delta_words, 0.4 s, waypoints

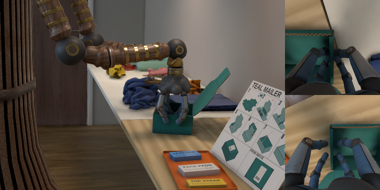R 137 455 1749, 0 100 1, 79 -1 62, 48, tips 0 -34 178, 34 0 179, 0 34 179, -34 0 179. L 165 488 1980, 0 100 -3, -62 2 78, 10, tips 0 15 176, 15 -1 177, 2 -14 177, -13 2 176. Base. Camera 1323, 1 20 98, 100 -3 0

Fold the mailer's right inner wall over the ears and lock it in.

R right 1 up 36 away 8 tipnear 4 open 1t500500500i500500500m500500499r501500500 L left 2 down 6 near 1 tipaway 0 close 10t504481487i475515483m484525482r520484487 B500500500
